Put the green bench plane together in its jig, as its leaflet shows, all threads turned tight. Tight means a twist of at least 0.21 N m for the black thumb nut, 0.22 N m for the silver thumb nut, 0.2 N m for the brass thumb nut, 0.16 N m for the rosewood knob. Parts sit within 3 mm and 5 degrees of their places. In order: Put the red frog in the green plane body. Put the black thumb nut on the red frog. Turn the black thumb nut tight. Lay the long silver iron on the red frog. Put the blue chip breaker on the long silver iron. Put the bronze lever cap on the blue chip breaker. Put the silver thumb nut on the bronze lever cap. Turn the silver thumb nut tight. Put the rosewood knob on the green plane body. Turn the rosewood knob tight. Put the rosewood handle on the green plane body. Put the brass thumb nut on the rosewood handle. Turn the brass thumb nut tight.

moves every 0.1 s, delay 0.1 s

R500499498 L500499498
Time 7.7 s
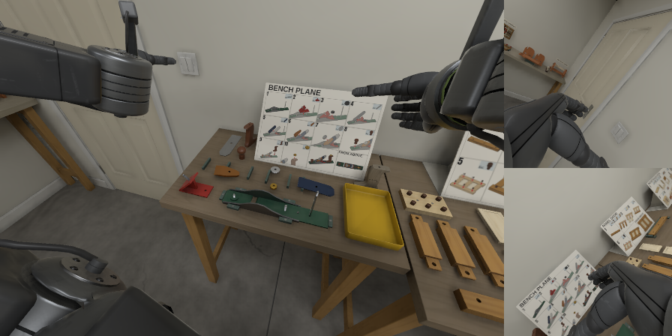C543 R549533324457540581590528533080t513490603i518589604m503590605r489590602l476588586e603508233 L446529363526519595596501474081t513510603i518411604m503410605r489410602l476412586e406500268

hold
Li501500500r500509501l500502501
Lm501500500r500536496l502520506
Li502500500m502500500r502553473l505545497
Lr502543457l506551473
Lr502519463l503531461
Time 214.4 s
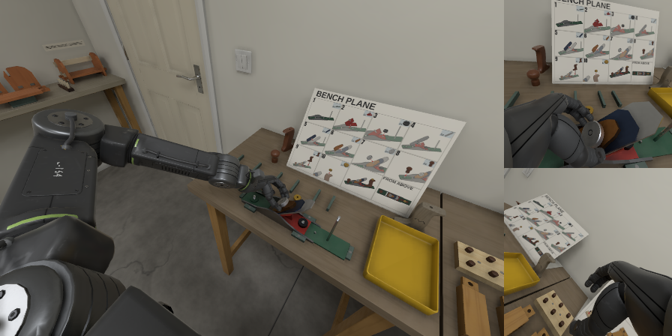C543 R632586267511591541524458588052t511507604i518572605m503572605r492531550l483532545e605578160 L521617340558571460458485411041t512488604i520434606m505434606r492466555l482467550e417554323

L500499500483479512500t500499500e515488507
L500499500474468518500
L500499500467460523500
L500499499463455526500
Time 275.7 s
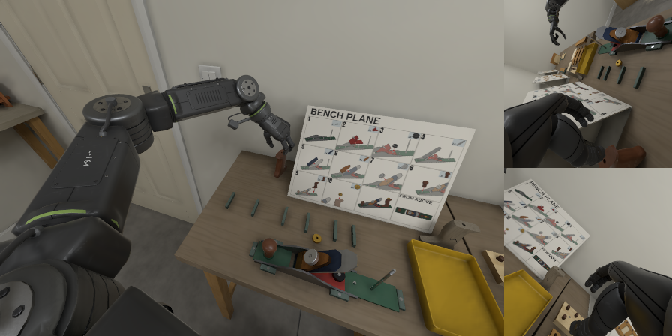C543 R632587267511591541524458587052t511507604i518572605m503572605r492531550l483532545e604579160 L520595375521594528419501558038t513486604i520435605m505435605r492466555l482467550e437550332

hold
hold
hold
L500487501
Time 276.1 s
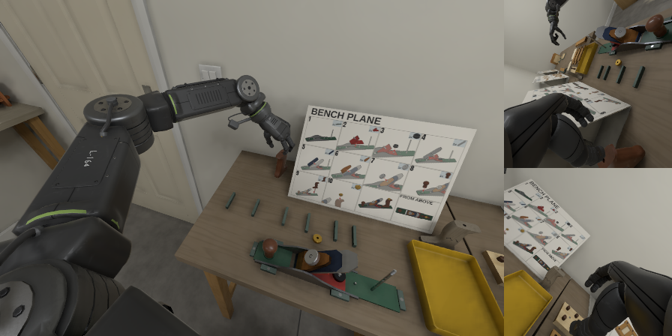C543 R632586267511591541524458588052t511507604i518572605m503572605r492531550l483532545e605578160 L520595375521594527419501558038t513486604i520435605m505435605r492466555l482467550e437550331

L500479505
L504491516
L507513525500499501500
L509528525
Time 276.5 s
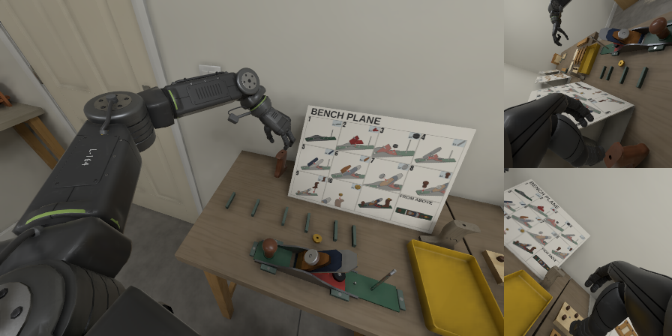C543 R632586267511591541524458587052t511507604i518572605m503572605r492531550l483532545e605578160 L521591378521594527419501559038t513486604i520435605m505435605r492466555l482467550e442550332

L507529518
L503519509
L500509502
hold
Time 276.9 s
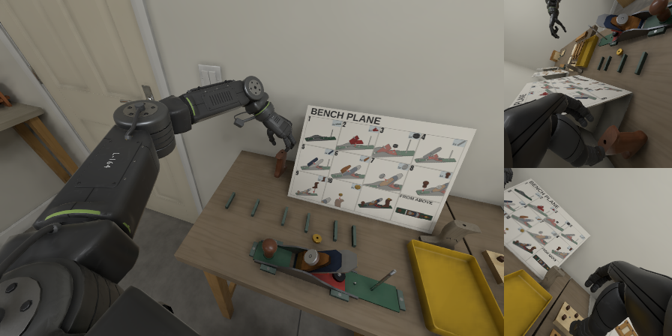C543 R632587267511591541524458588052t511507604i518572605m503572605r492531550l483532545e605578159 L523600384520594527418500558038t513486604i520435605m505435605r492466555l482467550e448554333

L499500499501500500500
hold
hold
hold
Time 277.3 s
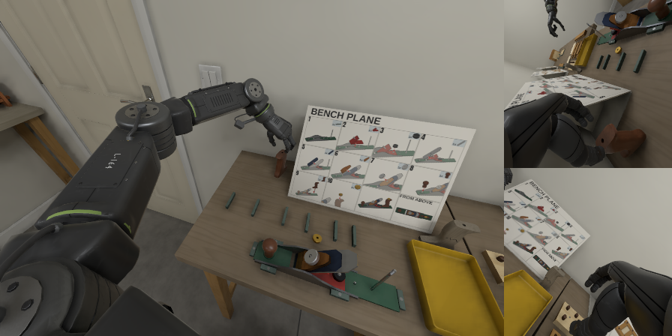C543 R632587267511591541524458588052t511507604i518572605m503572605r492531550l483532545e605578160 L523600385519594528418500558038t513486604i520435605m505435605r492466555l482467550e448554333

L502508502
L504516505
L506524507e517510501
L505526508
L504523507
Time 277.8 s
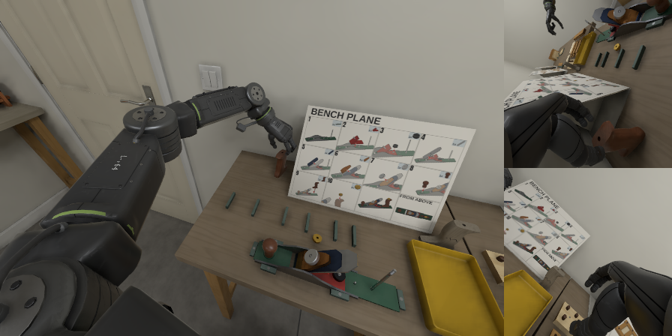C543 R632586267511591541524458588052t511507604i518572605m503572605r492531550l483532545e605578160 L525606386520594528418500558038t513486604i520435605m505435605r492466555l482467550e452557334

L502518505
L502511502
hold
hold
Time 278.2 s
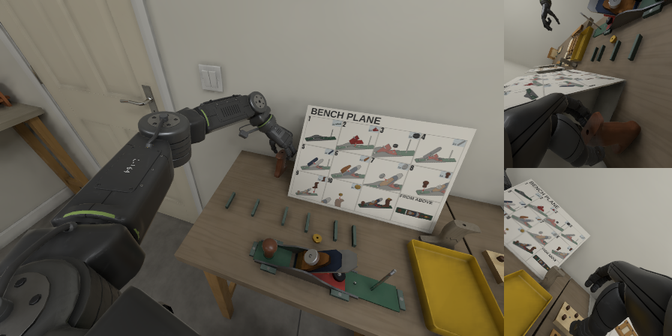C543 R632586267511591541524458587052t511507604i518572605m503572605r492531550l483532545e605578160 L526612388520594528418500558038t513486604i520435605m505435605r492466555l482467550e456560333

hold
hold
Lt500495500i500505500m500504500
hold
Li500505500m500505500
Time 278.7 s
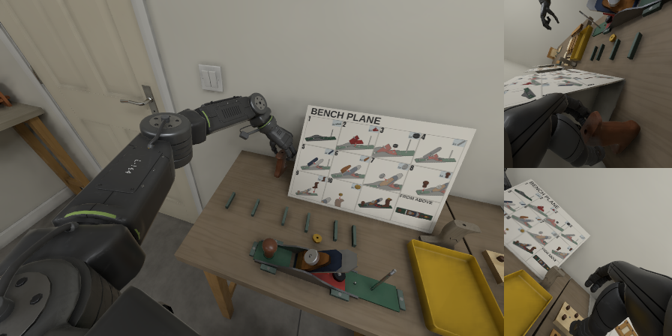C543 R632586267511591541524458587052t511507604i518572605m503572605r492531550l483532545e605578160 L526612388519594528418500558032t513483604i520439605m505438605r492466555l482467550e456560333

Lt500496500i500505500m500504500
Li500505500m500504500
Lt500497500i500505500m500504500
Lt500496500i500505500m500504500
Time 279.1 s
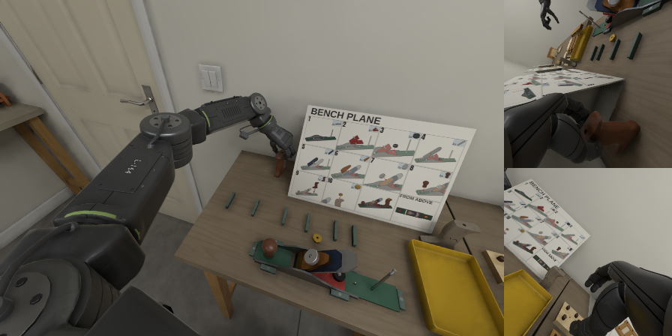C543 R632586267511591541524458587052t511507604i518572605m503572605r492531550l483532545e605578160 L526612388519594528418500558024t513479604i520444605m505442605r492466555l482467550e456560334

Li500503500m500504500
Lt500501500i500500499m500504500
Lt500499500i500502500m501500500
Lt500490498i499506499m500502499l500500499
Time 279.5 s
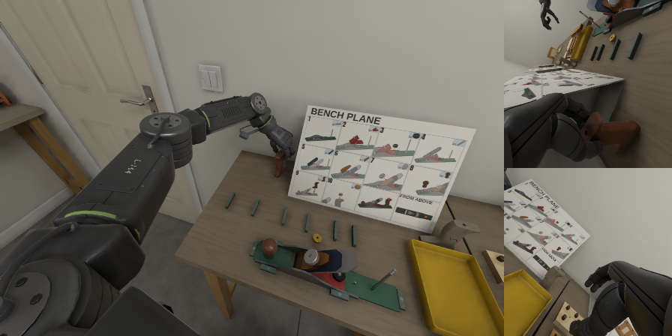C543 R632586267511591541524458587052t511507604i518572605m503572605r492531550l483532545e605578160 L526612388520594528418500558021t513480605i520446605m505446605r492466555l482467550e456560334

Lt501482495i499509498m500505498r500500498l500500498
Lt502478492i498512496m499509496
Lt502479493r500500497l501500498
Li498513496m500510496l501500498
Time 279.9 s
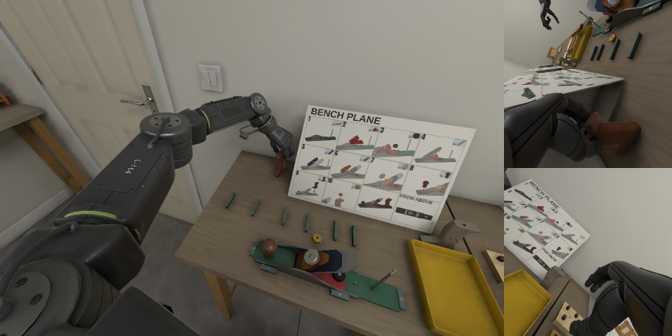C543 R632586267511591541524458588052t511507604i518572605m503572605r492531550l483532545e605578160 L526612388519594528418500558018t513476604i520446606m505446605r492467554l482467548e456560333

Lm500510496r500500498
Lt503479493r500500498l500500498
hold
Lr500500498l500500498
hold
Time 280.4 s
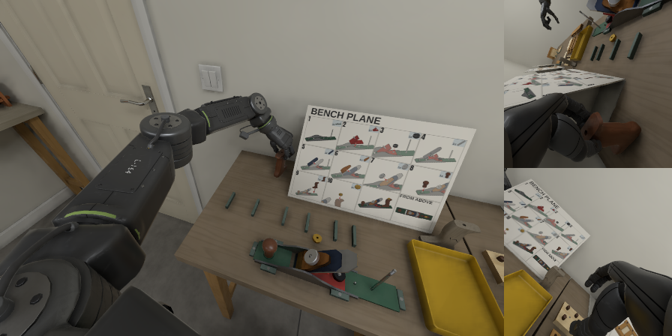C543 R632586267511591541524458587052t511507604i518572605m503572605r492531550l483532545e605578160 L526612388520594528418500558018t513477604i521447606m505446605r492467550l482467545e456560333

L498497498
L494488490r500499498l500499499
L490476480
L485461466501497499500
L482448455501494499500e443467491
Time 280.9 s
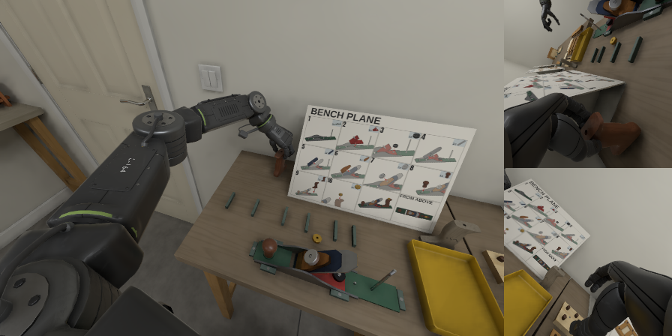C543 R632586267511591541524458588052t511507604i518572605m503572605r492531550l483532545e604578159 L524608385519594528418499558018t513477604i521447606m505446605r492466548l482466544e446556333

L484440448501490498500e443462486
L488437445501488497500t503479493r499499499l500499499e449462482
L496436445502484495500
L504436446503480494500
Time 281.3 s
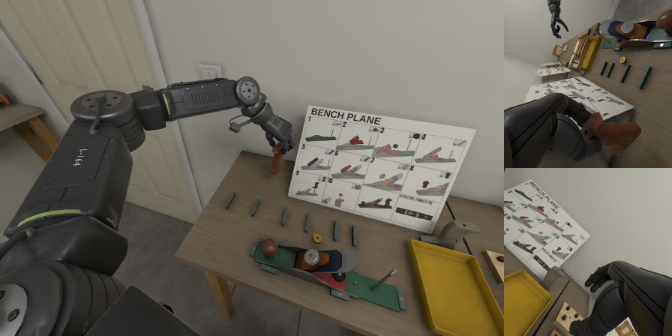C543 R632587267511591541524458587052t511507604i518572605m503572605r492531550l483532545e605578160 L520588369518593533412500548018t513477604i521447606m505446605r492465547l482466543e429544328

L514436447504476492500
L524438449504472492500
L537442454502468491500e520446487
L547449459499464492500
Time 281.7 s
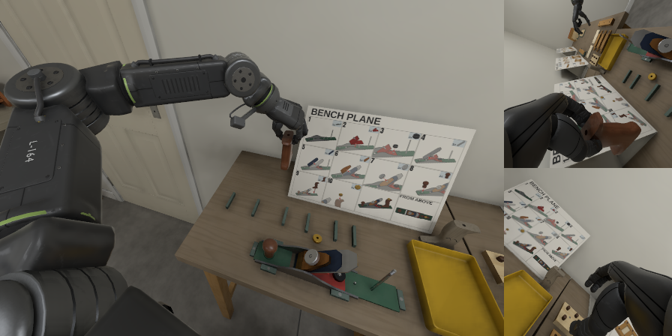C543 R632587267511591541524458588052t511507604i518572605m503572605r492531550l483532545e605578160 L525568352514590542402505521018t513477604i521447606m505446605r491465547l482465543e426530322

L556460466496462494500
L561471473494461497500
L564485481491461501500e591459484
L563498487490462503500
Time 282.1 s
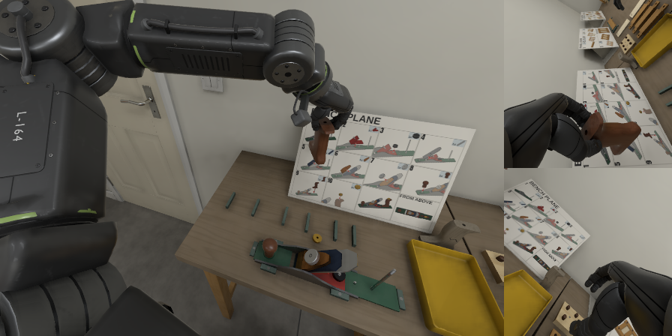C543 R632587267511591541524458588052t511507604i518572605m503572605r492531550l483532545e605578160 L543555342500591541403510478018t513477604i521447606m505446605r491465547l482465543e450512319

L556515492491465504500
L546528494493471504500
L530535497496480503500t504479493i497513495m499509497r500499500
L516534499498489501500
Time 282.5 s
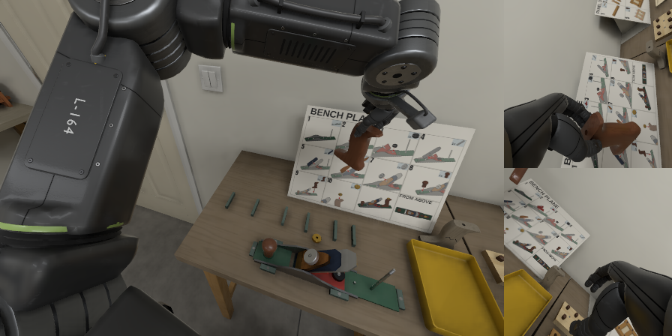C543 R632587267511591541524458588052t511507604i518572605m503572605r492531550l483532545e604578160 L561560339481594528418501442018t513477604i521447606m505446605r491465547l482465543e476510314

L505523500
hold
L498504499
Lt501478493m500507497e502498498
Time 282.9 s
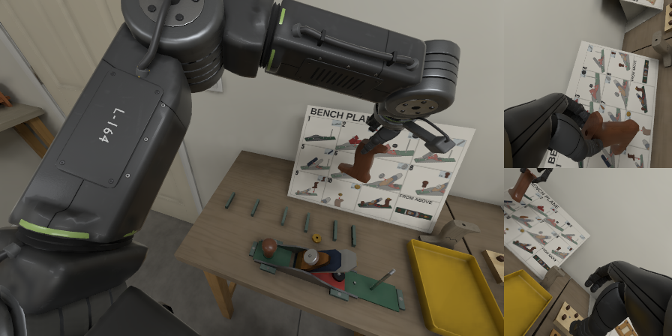C543 R632586267511591541524458588052t511507604i518572605m503572605r492531550l483532545e605578160 L564567339479594526422500437018t515477605i519447606m505447605r491464547l482465543e480512314

L499500499
hold
hold
B499498502
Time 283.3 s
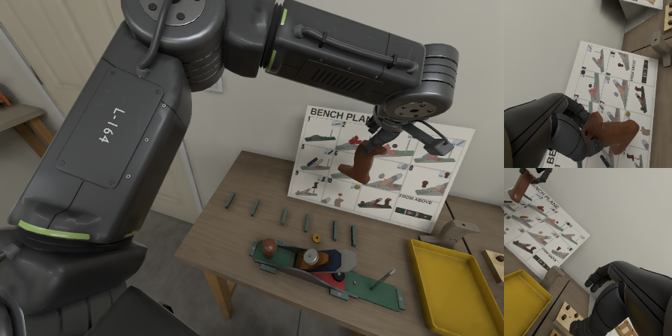C543 R632587267511591541524458587052t511507604i518572605m503572605r492531550l483532545e604578160 L564568339479594526422500437018t514477605i519447606m505447605r491464547l482465543e480512314

B496493507
Lt501479493 B491484514
B487475521
B483467528
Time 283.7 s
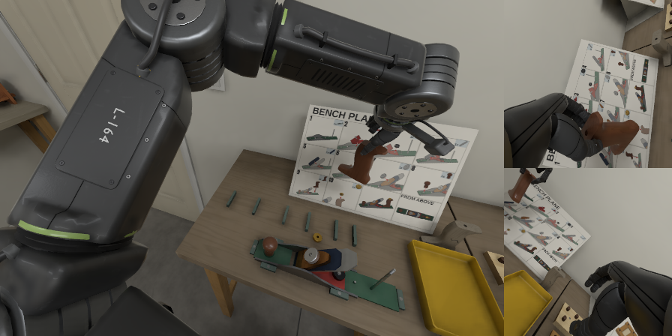C543 R632586267511591540524458588052t511507604i518572605m503572605r492531550l483532545e607578158 L564568338479594526422500437018t514477605i519447606m505447605r491464547l482465543e481511311

B479459535
B475452541
B473447546
B471443550
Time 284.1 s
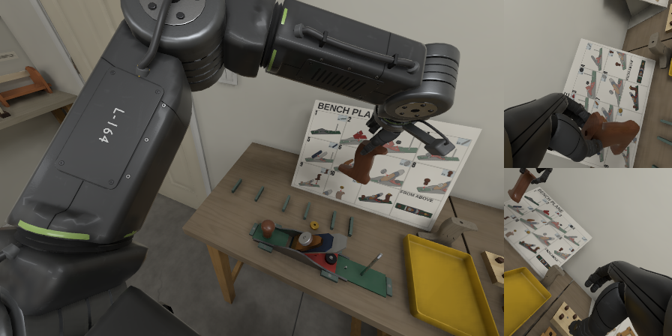C543 R632587267511591541524458588052t511507604i518572605m503572605r492531550l483532545e605578160 L564568338479594526422500437018t514477605i519447606m505447605r491464547l482465543e480512314

Lt500479493i499513495 B470439553
B469436555
B468435555
B468435555
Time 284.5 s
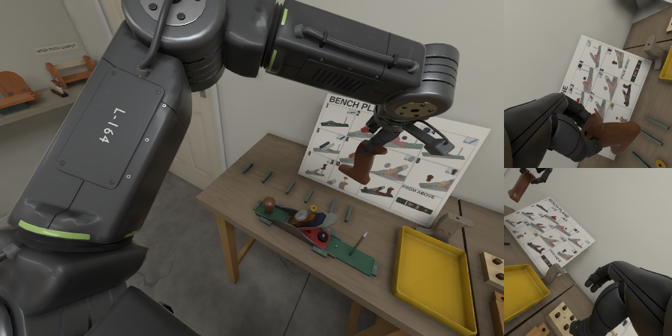C543 R632587267511591541524458587052t511507604i518572605m503572605r492531550l483532545e608578159 L564568339479594526422500437018t512477605i520447605m505446605r491464547l482465543e481512311

B469437554
B470440552
B472445548
Lt504479493i498512496 B475450543
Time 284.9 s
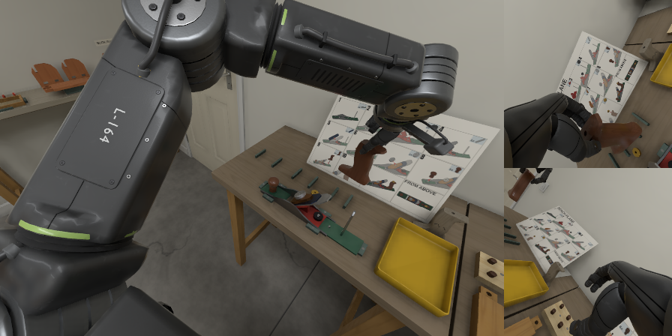C543 R632587268511591541524458587052t511507604i518572605m503572605r492531550l483532545e605578161 L564568339479594526422500437018t511477604i520448605m505446605r491464547l482465543e480512315

B478456538
B481462532
B484470526
B488479518
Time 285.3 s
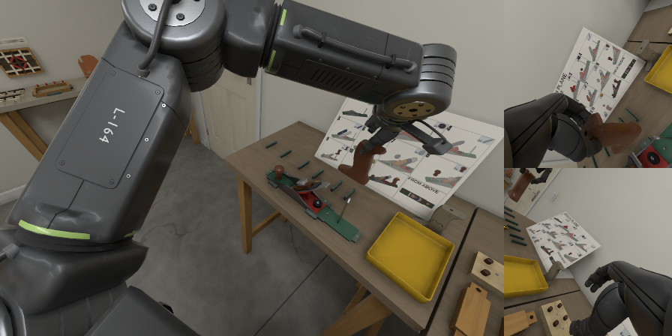C543 R632587268511591541524458587052t511507604i518572605m503572605r492531550l483532545e606578160 L564568339479594526422500437018t512477605i521447606m505446605r491464547l482465543e479512313

B493488511
hold
hold
hold
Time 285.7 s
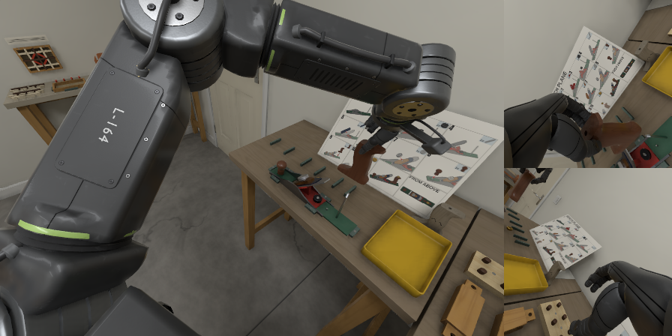C543 R632587268511591541524458587052t511507604i518572605m503572605r492531550l483532545e605578161 L564568339479594526422500437018t512477605i521447606m505446605r491464547l482465543e479512315

hold
hold
hold
hold
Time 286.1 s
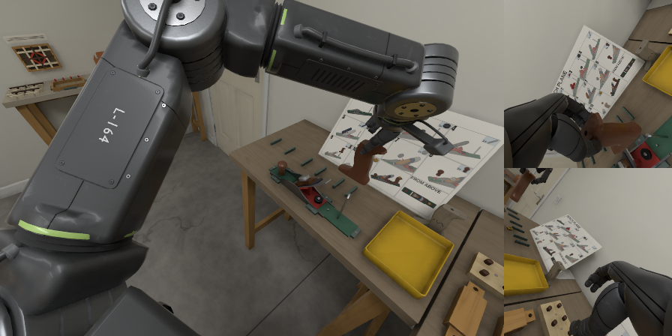C543 R632587267511591541524458587052t511507604i518572605m503572605r492531550l483532545e604578160 L564568338479594526422500437018t512477605i521447606m505446605r491464547l482465543e480512314

hold
hold
hold
hold
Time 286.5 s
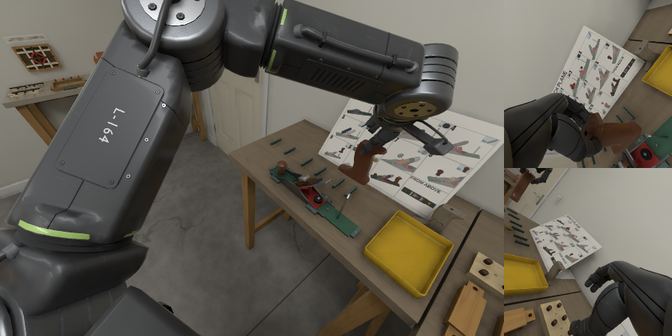C543 R632587267511591541524458588052t511507604i518572605m503572605r492531550l483532545e605578160 L564568339479594526422500437018t512477605i521447606m505446605r491464547l482465543e480512314

L499488498502500497500
L499483498503500495500
L500504497502500498500
L501533496499500502500
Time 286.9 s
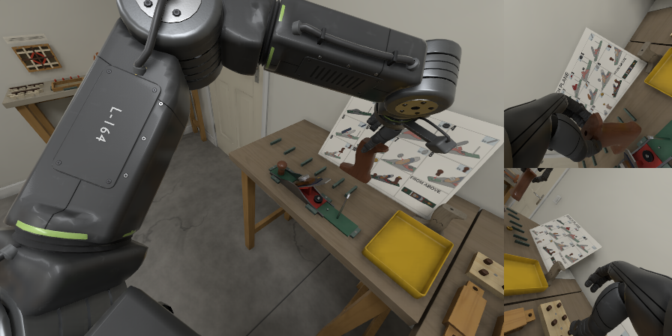C543 R632587267511591541524458587052t511507604i518572605m503572605r492531550l483532545e604578160 L564565338482594528422504437018t512477605i521447606m505446605r491464547l482465543e478511314

L501548496498500504500e516517506
L501543498498500503500e513515505
L499526499t504479493i497513495e507508502
hold
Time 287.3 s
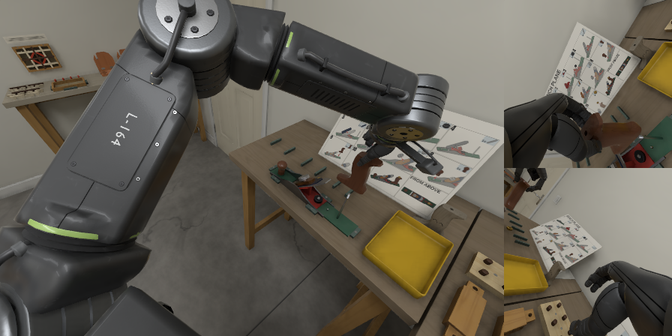C543 R632587267511591541524458588052t511507604i518572605m503572605r492531550l483532545e604578160 L565578337479594526422500437018t513477605i520447606m505446605r491464547l482465543e483515315

hold
hold
hold
hold
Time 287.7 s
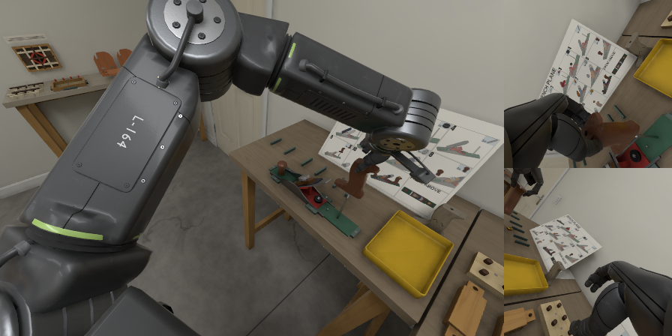C543 R632586267511591541524458587052t511507604i518572605m503572605r492531550l483532545e605578160 L565580337479594526422500437018t514477605i519447605m505447605r491464547l482465543e483516316

L499499499499501500500
L499499499498502501500
L499500499498503502500
L499502500498502501500
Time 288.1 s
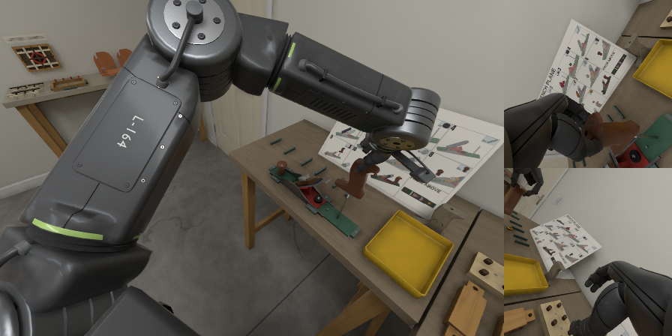C543 R632587267511591541524458587052t511507604i518572605m503572605r492531550l483532545e605578160 L565580337478594525421498438018t514477605i519447605m505447605r491464547l482465543e483516316

L499503500
L499505500
L498505499
L498506499t501479493
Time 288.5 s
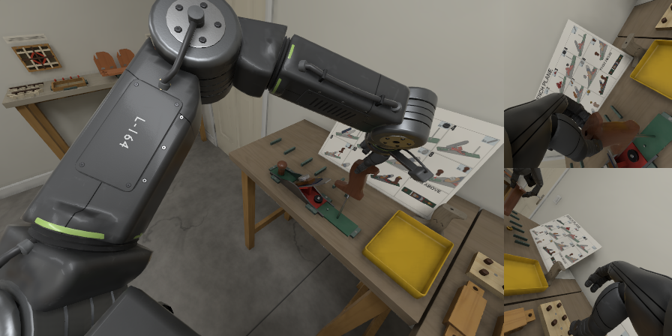C543 R632587267511591541524458587052t511507604i518572605m503572605r492531550l483532545e604578160 L565581337478595524421497439018t514477605i519447605m505447605r491464547l482465543e483517317

L498506499
L499506500
L499506500e502509505
L499506499e501512507
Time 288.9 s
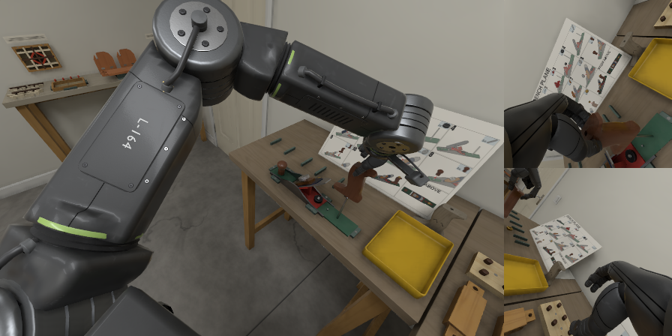C543 R632587267511591541524458587052t511507604i518572605m503572605r492531550l483532545e605578160 L565584337478595524421497439018t513477605i519447605m505447605r491464547l482465543e483518317

L498507499e501512507
L498507500
L498507499
L499506499
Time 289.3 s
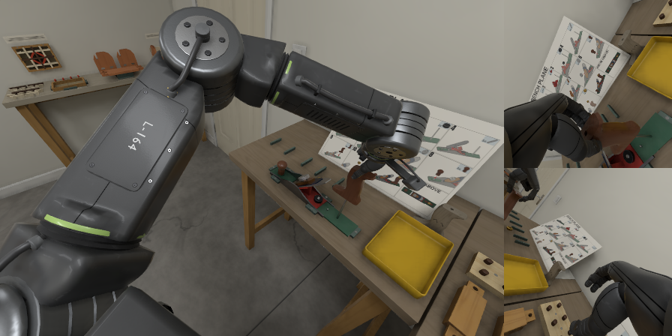C543 R632586267511591541524458587052t511507604i518572605m503572605r492531550l483532545e605578160 L565586337478595524421497439018t512477605i519447605m505447605r491464547l482465543e483521319

L499499499
hold
hold
hold
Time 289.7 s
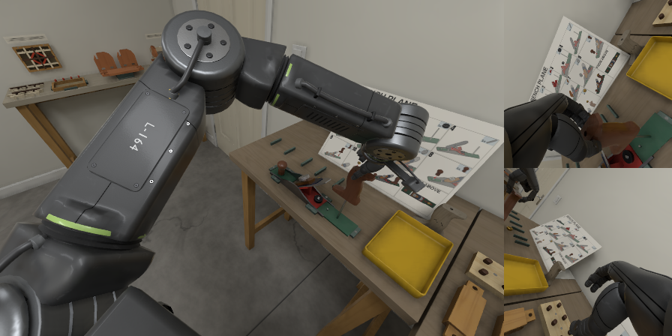C543 R632587267511591541524458587052t511507604i518572605m503572605r492531550l483532545e605578160 L565586337478595524421497439018t512477605i519447605m505447605r491464547l482465543e483522319

hold
hold
hold
hold
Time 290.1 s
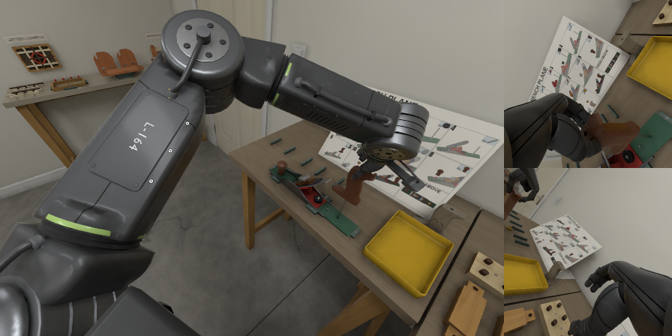C543 R632587267511591541524458587052t511507604i518572605m503572605r492531550l483532545e605578160 L565586337478595524421497439018t512477605i519447605m505447605r491464547l482465543e483521319

L499499499
hold
L499499500
hold
L498500501
L497500500
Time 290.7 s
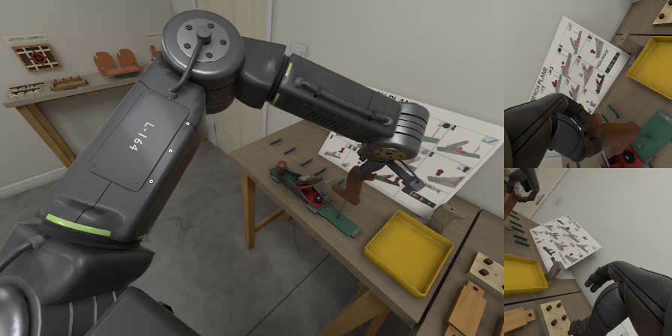C543 R632587267511591541524458587052t511507604i518572605m503572605r492531550l483532545e605578160 L565586337478595524421497439018t512477605i519447605m505447605r491464547l482465543e483521319

L497500499
hold
L499500498
L499501499
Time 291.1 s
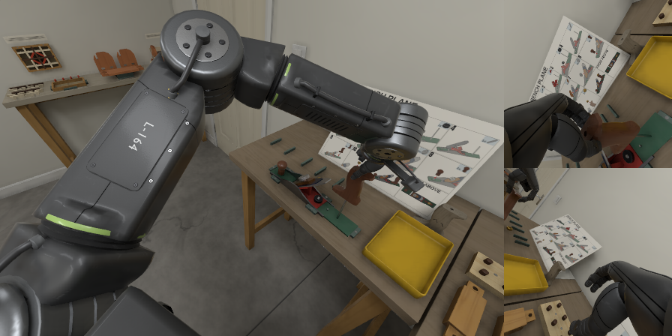C543 R632587267511591541524458587052t511507604i518572605m503572605r492531550l483532545e605578160 L565586337478595524421497439018t512477605i519447605m505447605r491464547l482465543e483521319

hold
L499503500
L499506500
L499508500
L499499500
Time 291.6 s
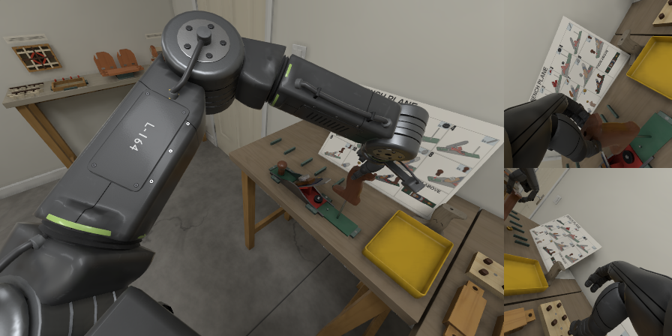C543 R632586267511591541524458587052t511507604i518572605m503572605r492531550l483532545e605578160 L566587337478595524421497439018t512477604i519448605m505447605r491464547l482465543e484522320

hold
L498496500
hold
hold
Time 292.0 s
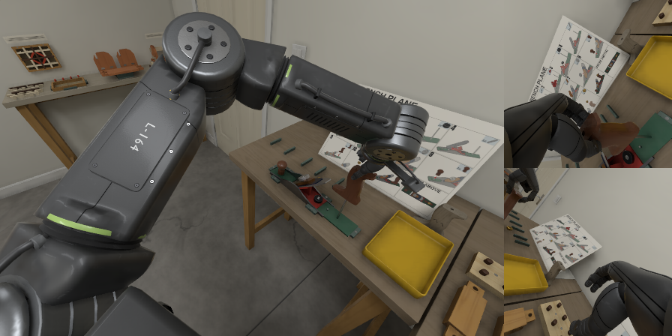C543 R632587267511591541524458588052t511507604i518572605m503572605r492531550l483532545e604578160 L565587337478595524421497439018t512477605i519448605m505447605r491464547l482465543e483522319

hold
hold
L499499501
L498499501
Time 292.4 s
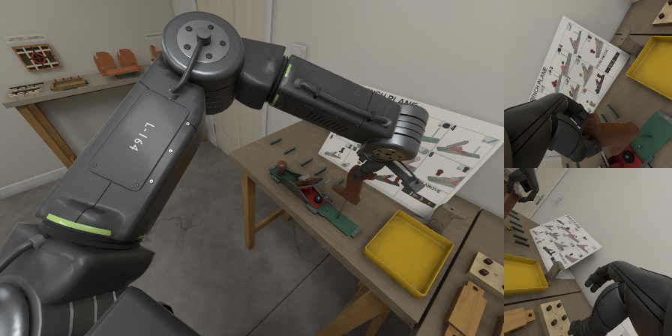C543 R632587267511591541524458587052t511507604i518572605m503572605r492531550l483532545e604578160 L565586337478595524421497439018t512477605i519448605m505447605r491464547l482465543e483522319

hold
L497499499
L498499498t504479493i499512496
L499500497
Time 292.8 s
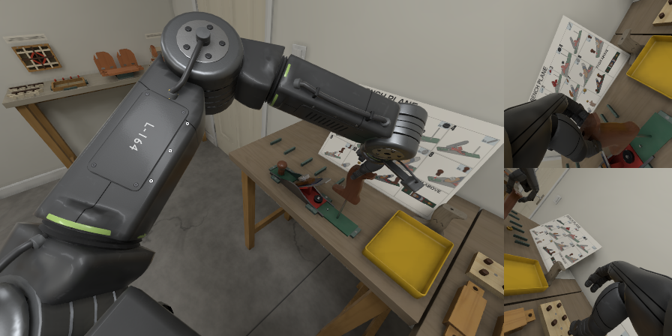C543 R632587267511591541524458587052t511507604i518572605m503572605r492531550l483532545e605578160 L565586337478595524421497439018t512477605i519447605m505447605r491464547l482465543e483522319

L500500498
L500500499
L500500501
L499500501
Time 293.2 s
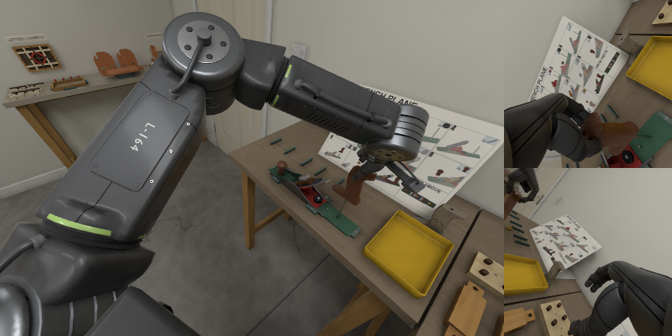C543 R632587267511591541524458587052t511507604i518572605m503572605r492531550l483532545e604578160 L565587337478595524421497439018t513477605i519447605m505447605r491464547l482465543e483522319

L498500501
L497500500
L497502499
L498504499
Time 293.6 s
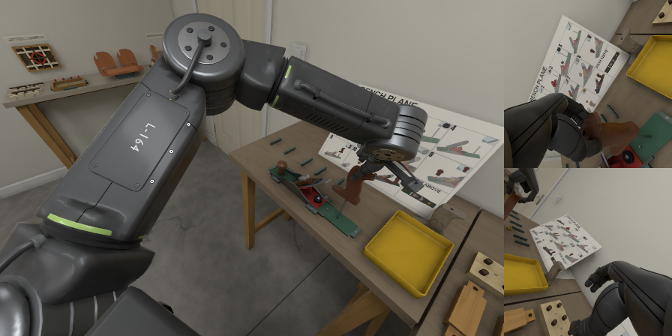C543 R632587267511591541524458587052t511507604i518572605m503572605r492531550l483532545e605578160 L565587337478595524421497439018t513477605i519447605m505447605r491464547l482465543e483522320

L498506499
L499506499
L498506499
L498506499
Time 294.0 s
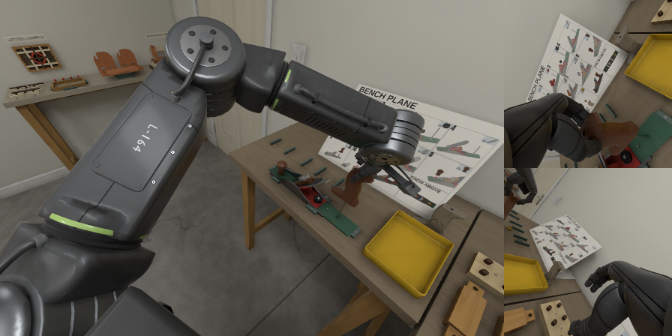C543 R632587267511591541524458587052t511507604i518572605m503572605r492531550l483532545e604578160 L565589337478595524421497439018t513477605i519447605m505447605r491464547l482465543e484523320

L498506499
L499506500
L499506500
L499506500
